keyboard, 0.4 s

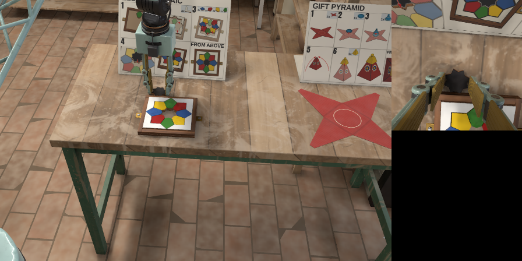R -113 875 1106, 0 100 0, 99 0 -13, 53. Base. Camera 909, 2 70 71, 100 -3 0

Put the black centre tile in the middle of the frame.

> r6 x11
